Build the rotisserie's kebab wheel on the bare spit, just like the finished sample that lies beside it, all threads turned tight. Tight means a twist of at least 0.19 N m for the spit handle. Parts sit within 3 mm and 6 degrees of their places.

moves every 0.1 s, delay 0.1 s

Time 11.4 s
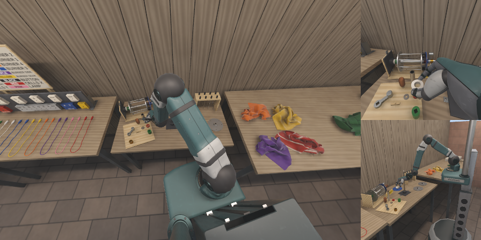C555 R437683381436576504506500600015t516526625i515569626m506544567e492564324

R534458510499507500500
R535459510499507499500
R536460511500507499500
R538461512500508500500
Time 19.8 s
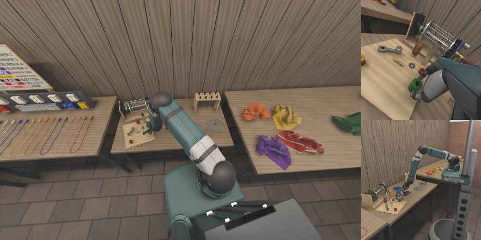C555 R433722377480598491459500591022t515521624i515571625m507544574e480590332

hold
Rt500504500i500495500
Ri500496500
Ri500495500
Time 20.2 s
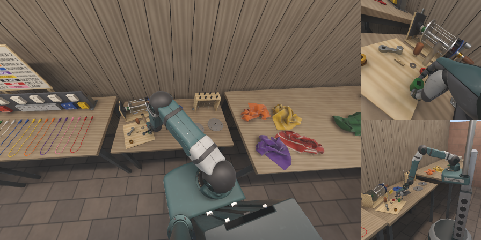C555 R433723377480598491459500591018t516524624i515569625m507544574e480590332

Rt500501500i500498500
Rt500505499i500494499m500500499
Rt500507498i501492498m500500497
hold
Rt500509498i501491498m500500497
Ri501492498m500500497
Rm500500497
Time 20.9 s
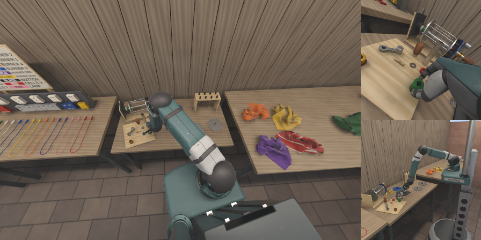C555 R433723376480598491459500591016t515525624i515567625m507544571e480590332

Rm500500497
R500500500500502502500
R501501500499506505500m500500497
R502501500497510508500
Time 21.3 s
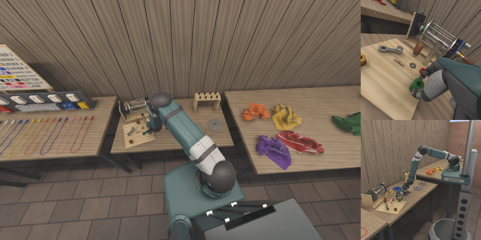C555 R433723377479597491460499591016t515525624i515567625m507544567e480590332

R503501500497512510500t501508499m500500497
R503501500497513512500
R503502500497513513500
R503502499497513513500m500501499
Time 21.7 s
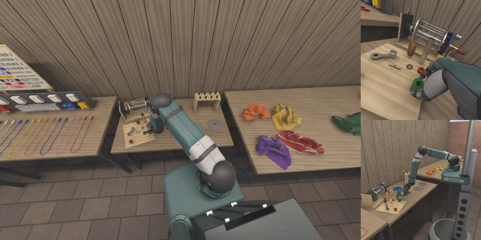C555 R433723377463593492476499597016t515525624i515567625m507544564e480592333

R503502499498512514500
R502495500499507509500
R500485500500500499500
R503473502500496494500
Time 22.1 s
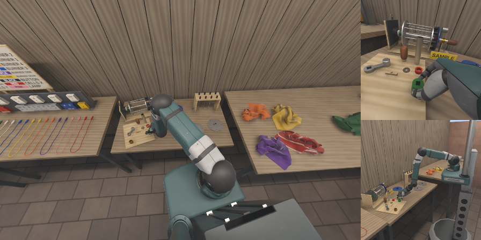C555 R434722376447585497492499600016t515525624i515567625m507545563e480594334

R509463505500498494500
R516458506500501497500
R520454507500503499500
R521452508500504499500
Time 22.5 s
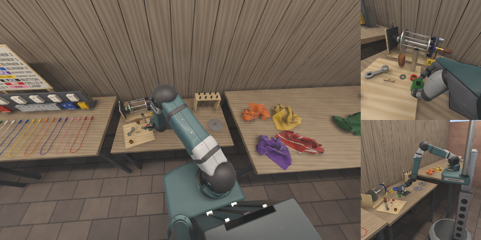C555 R438707378453588496490500600016t515525624i515567625m507545563e485579331

R522452508500504499500
R522452507500504500500
R522451507500505500500
R522451508500505500500
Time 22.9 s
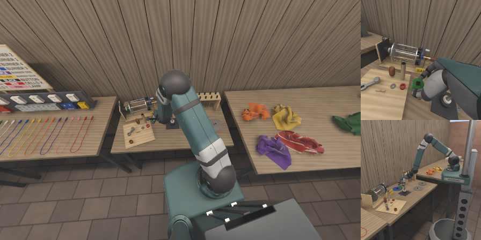C555 R447686381453588499496499600016t515525624i515567625m507545563e496561324

R522452509500505500500
R523452510500505499500
R524452510499505499500
R526454512500506500500
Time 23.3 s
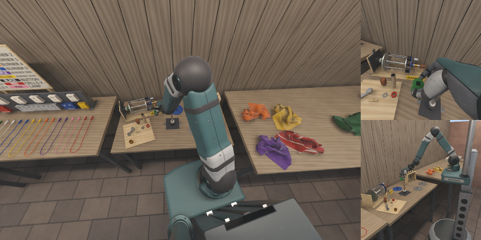C555 R457665385453588502504499600016t515525624i515567625m507545563e508546313

R528456515500506500500t502509498
R530463519500507499500
R534473524500508500500
R534486525500509500500
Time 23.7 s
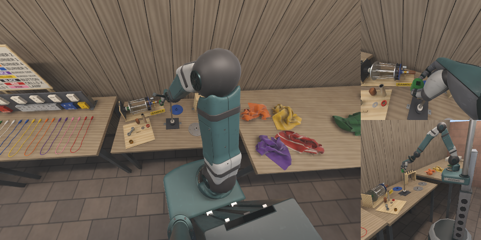C555 R469646392453588507514500599016t516525624i515567625m507545563e518538303

R529499522500507500500
R519504516500504500500
R509503508
hold
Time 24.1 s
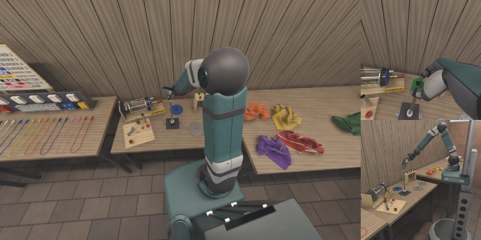C555 R481643401454588511524500597016t516525624i515567625m507545563e521539305

R502500500500500500500
hold
R502504501500500499500
R503510501499499498500
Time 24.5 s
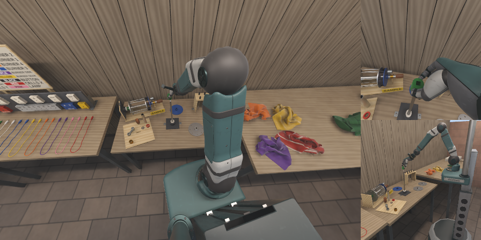C555 R481644401454588511524500597016t516525624i515567625m507545563e521539305

R502515501499499498500
R501517500
R500517500
R500516500
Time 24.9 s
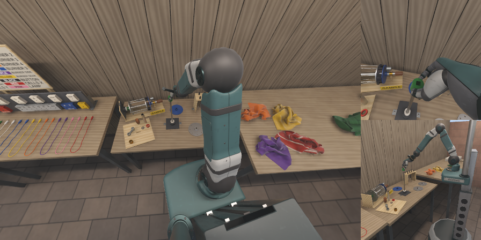C555 R482650401456589510523500597016t516525624i515567625m507545563e520541309

R499519500
R499525500t500508498
R500534500
R500542500
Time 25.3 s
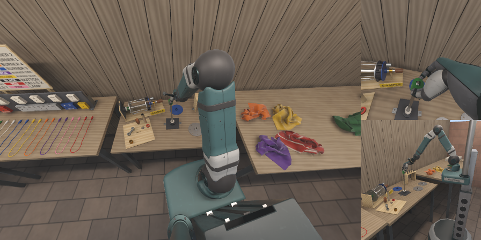C555 R482659402456589510523500597016t516525624i515567625m507545563e518544315

R500547500
R501548500
R501549500
R501549500
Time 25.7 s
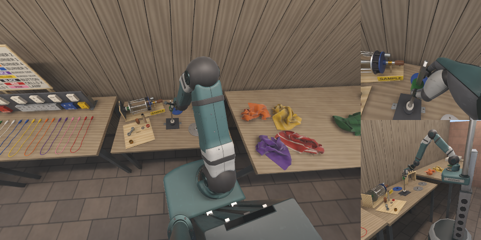C555 R482676402456589510523501597016t516525624i515567625m507545563e514556328

R501548500
R501548500
R501545500
R501538500
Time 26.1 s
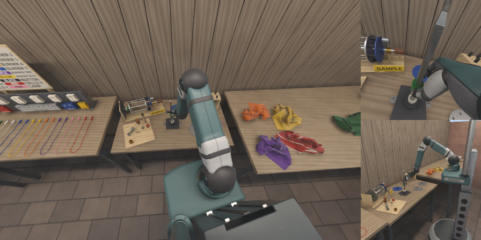C555 R482700402456589510523501597016t516525624i515567625m507545563e510572340

R501529500
R501519500
R501511500
hold
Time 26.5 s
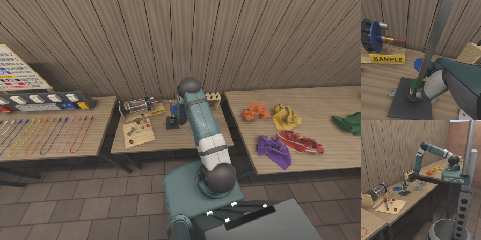C555 R482714402456589510523501597016t516525624i515567625m507545563e509583345

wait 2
Rt499507499i500495499
Rt500502500i500498500
Rt500499500i500501500
Rt500497500i500503500
Rt500495500i500505500
Rt499495500i500506500m500499505
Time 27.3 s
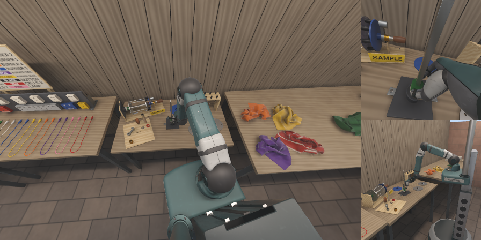C555 R482715402456589510523500597019t516523625i515569625m507545563e508584346

Rt499497500m500498507
Rt499499500m500498507
Rm500500506
hold
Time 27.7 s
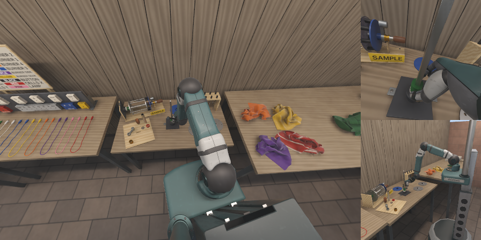C555 R482715402456589510523500597025t515518625i515574625m507543570e508584346

Rm500501503
hold
hold
R504490499
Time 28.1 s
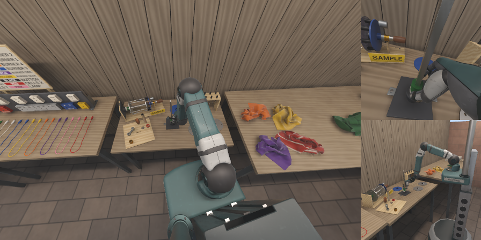C555 R482715402456589510523500597026t515518625i515574625m507544574e508584346

R510481497500501499500i500501500
R520481494500501497500
R530487491500501495500
R538494488499501493500
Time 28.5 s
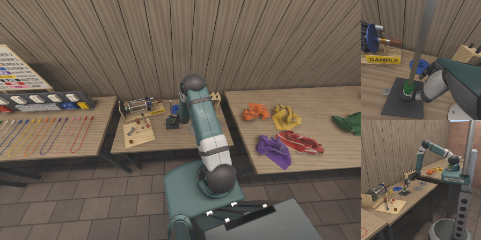C555 R489708400459591511524500597026t515518625i515575625m507544574e511578344

R543499486499500492500
R545501486499500492500
R546502485498500491500
R547502485498501491500
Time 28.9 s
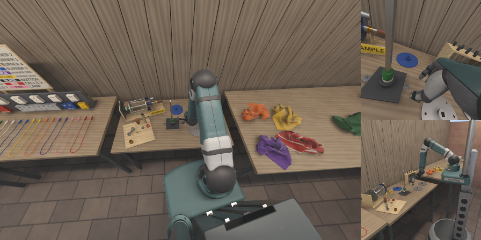C555 R508708393470595509524498597026t515518625i515575625m507544574e521573343

R547502486498501492500
R547503486498501492500
R547502486497501492500
R547502486497502492500
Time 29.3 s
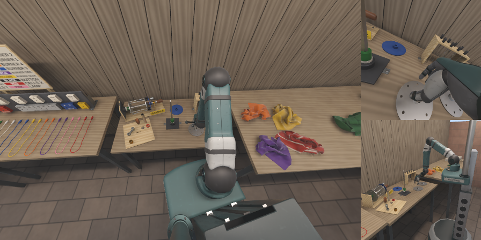C555 R528709387482598507525498597026t515518625i515575625m507544574e532571343

R545502486497502493500
R537502488497502494500
R528501491498501496500
R516500495
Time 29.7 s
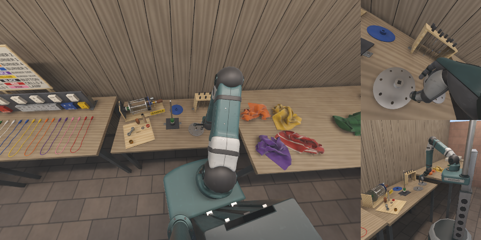C555 R545710381491600503528500596026t515518625i515575625m507544574e543570342

R506500499499500499500
hold
R501500500
hold
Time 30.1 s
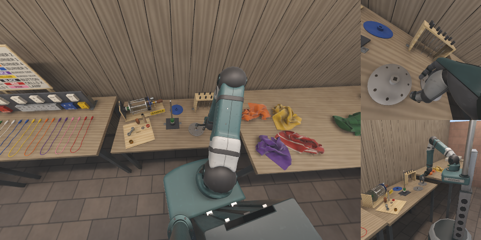C555 R548710381493600502528500596026t515518625i515575625m507544574e545570341

hold
hold
R501500499
hold
R500500500
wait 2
R493507504500498500500
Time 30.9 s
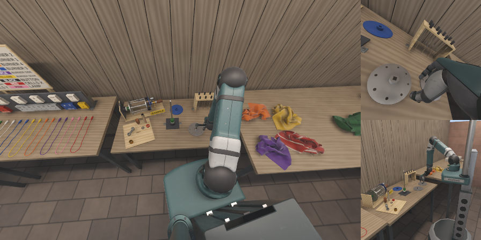C555 R548710380493600502528500596026t515518625i515575625m507544574e546570341

R485515508500496500500
R478521511501495501500
R475524511501495501500t500504500i500496500
R478523508500495500500t500505499
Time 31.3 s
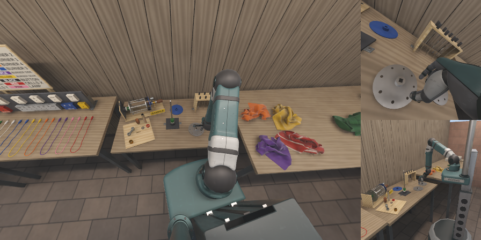C555 R543716383492600502523500597026t515518625i515575625m507544574e542576345

R483520506500496500500t500503500
R488516503t500504500i500497500
R492512501500498500500t500499500i499500500
R496507500500499500500t500499500
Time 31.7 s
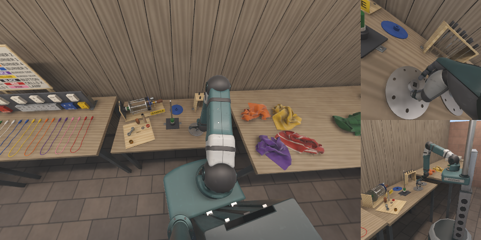C555 R535725386492600501517500598020t515523624i515571625m507544574e538585349

Rt500499500i500501500
hold
Rt500505500i500495500
hold
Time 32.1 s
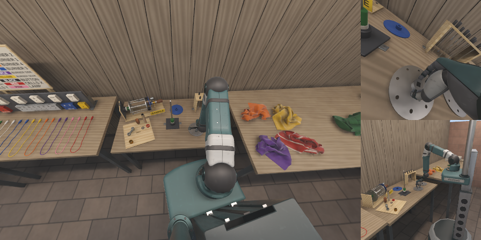C555 R534727386492600501517500599020t515522624i515572625m507544574e537586350

Rt500505500i500495500
Rt499500500i500499500
Rt500504499i501495499
Rt500508498i501492498m500500497
Rt501510497i502489497
Rm500500497
Rt501510498m500500497
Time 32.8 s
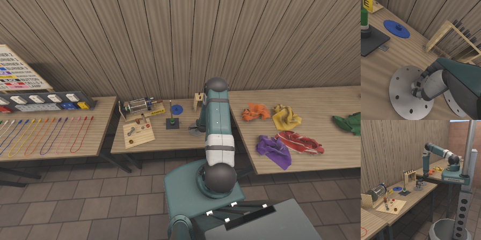C555 R534727386492600501517500599014t515527624i515567625m507544571e537586350

Rm500500497
Rm500500497
Rm500500497
R500499500501503502500
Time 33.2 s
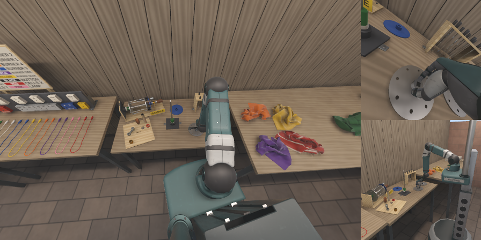C555 R534727386492600501517500599014t515527624i516567625m507544568e537587350

R501498500502506504500m500500497
R501498499502509506500
R501499499502511508500
R502500499503513509500m500501498
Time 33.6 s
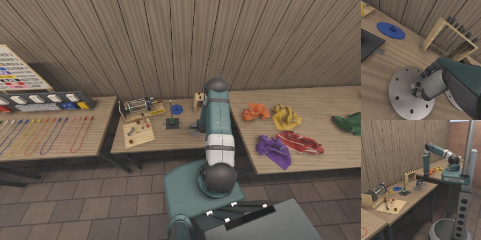C555 R534726386485599505527499596014t515527624i516567625m507544565e537587350

R502500499504513510500
R502500499504513510500
R502500498505512510500
R502500498506512509500
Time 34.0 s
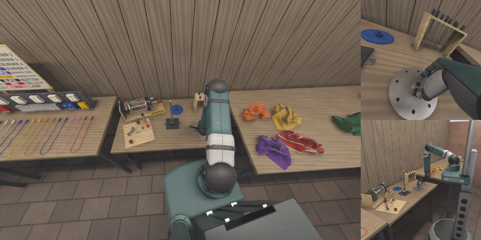C555 R534726386472595515546499589014t515527624i516567625m507545563e539589351

R501500498506512510500
R501501498506511510500
R501501498507510509500
R501501498507509509500
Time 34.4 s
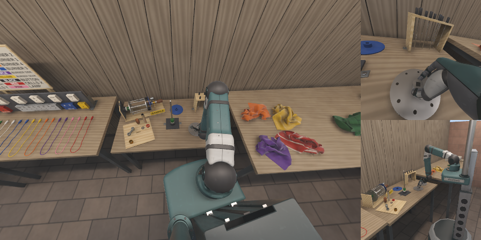C555 R534726386462588529560499580014t515527624i516567625m507545563e540593352

R501501498505508507500
R501500499501502502500t503510498
R500499500497496496500
R499496502495492492500
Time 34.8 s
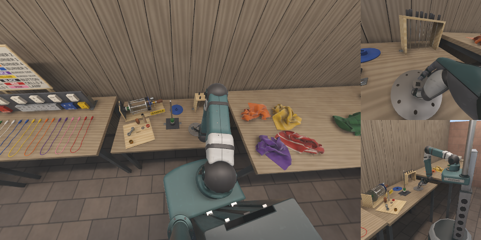C555 R535726386459584536566500575014t516527624i516567625m507545563e540597353

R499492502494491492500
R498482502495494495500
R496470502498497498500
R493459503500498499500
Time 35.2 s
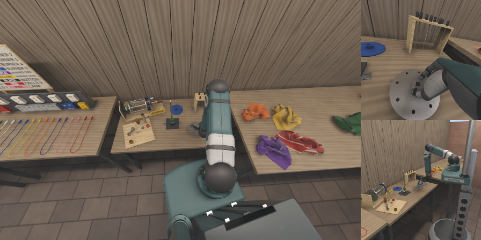C555 R534721386464590525558500582014t516527624i516567625m507545563e539589351

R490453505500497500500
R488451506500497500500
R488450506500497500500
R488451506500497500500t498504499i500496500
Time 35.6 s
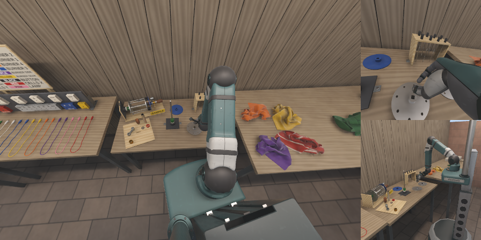C555 R530700388464590524554499584002t518535623i517558623m507545563e536570342

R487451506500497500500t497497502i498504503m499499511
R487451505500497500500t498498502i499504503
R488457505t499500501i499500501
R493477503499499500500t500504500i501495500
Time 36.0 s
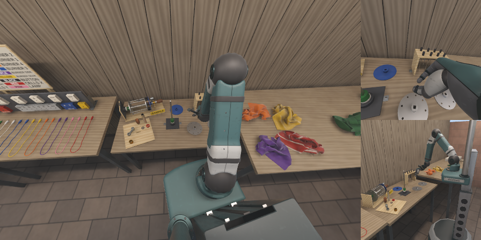C555 R525679390463590523550499586003t515534624i516561626m506543573e533551326

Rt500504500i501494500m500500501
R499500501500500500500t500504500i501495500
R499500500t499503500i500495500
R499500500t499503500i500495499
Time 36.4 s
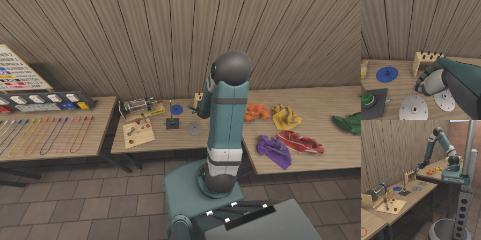C555 R524675391462590522550500587000t516539624i517555626m506544574e532547321

R503506498t500487500i499512499
R509516494500502500500t501481500i499521500
R515528489500503500500t500481500i499519500
R520538485499504499500i499512500
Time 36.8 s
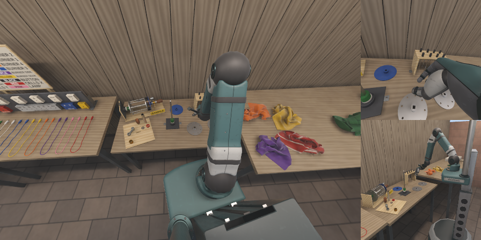C555 R526680389463590523552500586014t516526624i516567626m506544574e533549324

R523543483499505499500
R524544482500505499500
R524544481500505499500i500501500
R524543482499506499500
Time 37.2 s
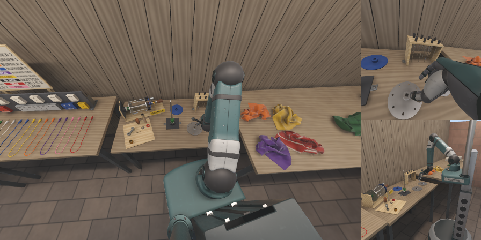C555 R536699382466591524557500582026t515519624i515575625m506544574e539563337

R522539484499505499500
R518531487500504499500
R512520491500503500500
hold
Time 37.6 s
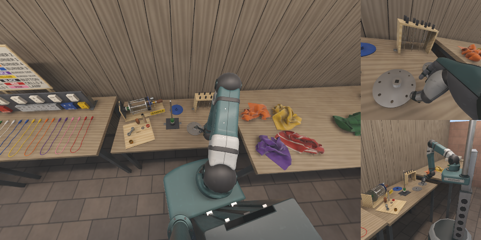C555 R544715375468591526563500578026t515518624i515575625m506544574e546579346

R502501499
hold
R501500500
R497502504500499500500
R491507511500497500500
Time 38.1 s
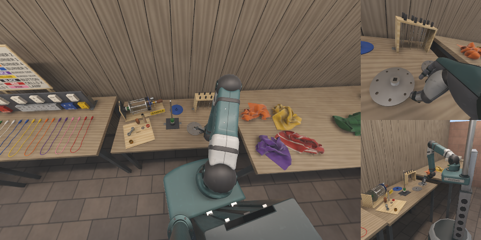C555 R545716375469591526564500577026t515518624i515575625m506544574e547581347

R485511518500495500500
R480514523500493500500
R479515522500493500500t500503500i500497500
R481514517500495500500t501507499i501493499m500500498
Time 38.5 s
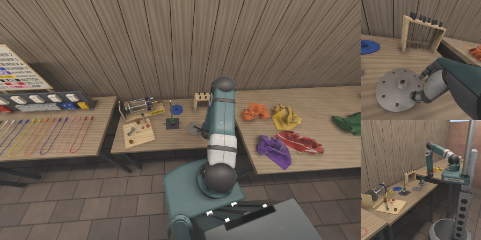C555 R539720382467591524558500581026t515518624i515575625m506544574e543586349

R485513511500496500500t500502500i500498500m501500500
R490511507500497500500t500506499i500495499m500500499
R494507503t500501500i500499500m500500501
R497503501t500504499i500495499m500500499
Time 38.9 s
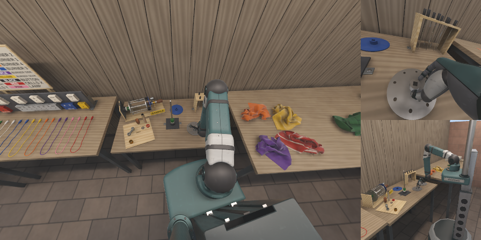C555 R532726387466592521553500585019t515523624i516571625m507543573e538591352

Rt500498501i500502501m500500501
hold
Rt500501500i500499500
Rt500507499i500493499m500500499
Rt500505500i499495500m500500501
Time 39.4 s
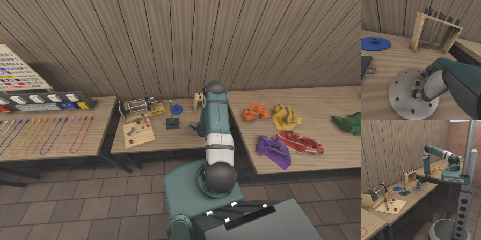C555 R531727388466591521552500585017t515524624i516569625m506543574e537592352

Rt500499500i500501500m500500501
Rt500503499i500497499m499500500
Rt501507498i501493498m500500497
Rt501510498i501490498
Ri501491498m500500497
Ri501491498m500500497
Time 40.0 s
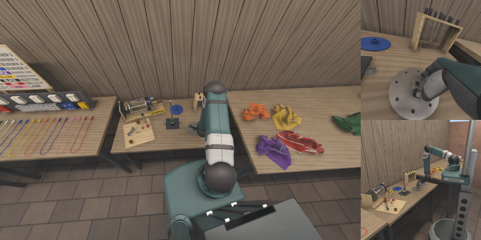C555 R531727388466591521552500585013t515527624i515567625m506543572e537592352

Rt501509498m500500497
Rm500500497
Rm500500497
hold
R500494500m500500497
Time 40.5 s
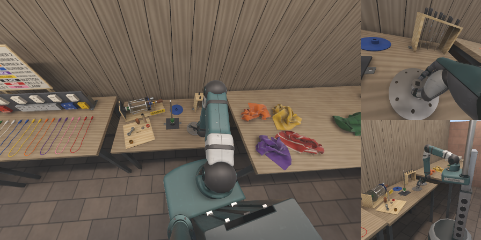C555 R531727388466591521552500585013t515527624i515567625m506543567e537592352

R500484500
R498472501500499500500
R494462503500498500500m500501498
R490455504500498500500
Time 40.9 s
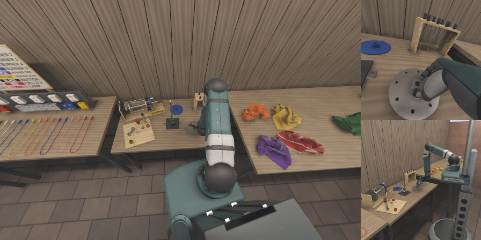C555 R531720388466591521552500585013t515527624i515567625m506543565e537585350

R489451505500498501500
R489449505500498501500
R489448506500498500500
R489448507500498500500
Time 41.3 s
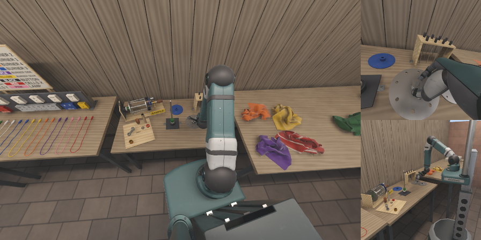C555 R527699390465591520550500587014t515527624i515567625m506544563e534566339

R488449507500498501500
R487449507500498501500
R486449506500497500500
R484449506500497500500
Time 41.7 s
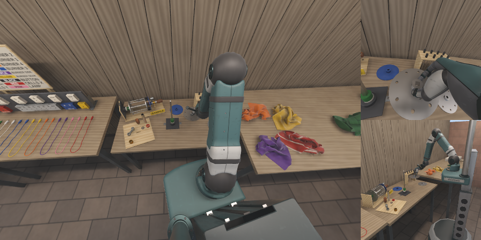C555 R522677393463591519547500588014t515527624i515567625m506544563e532549323

R482450507500497501500
R477452507500496501500
R473455506500494500500
R466461506501493500500
